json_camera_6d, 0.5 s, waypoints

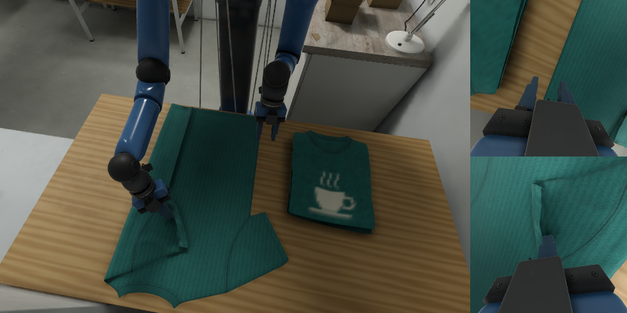R -211 180 766, 31 68 67, -88 47 -7, 0. L 107 -72 853, -6 74 67, -100 -1 -8, 42. Base. Camera 787, 3 -51 -86
{"right": {"position": [-0.211, 0.180, 0.766], "rotation": [0.357, 0.568, -0.741, -0.882, 0.467, -0.067], "gripper": 0.000}, "left": {"position": [0.107, -0.072, 0.853], "rotation": [0.049, 0.670, -0.740, -0.997, -0.013, -0.078], "gripper": 0.042}, "base": [0.000, 0.000, 0.000]}

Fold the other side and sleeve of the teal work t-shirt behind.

{"right": {"position": [-0.159, 0.159, 0.780], "rotation": [0.392, 0.573, -0.720, -0.893, 0.424, -0.148], "gripper": 0.000}, "left": {"position": [0.148, -0.034, 0.824], "rotation": [0.089, 0.632, -0.770, -0.996, 0.053, -0.071], "gripper": 0.042}, "base": [0.000, 0.000, 0.000]}
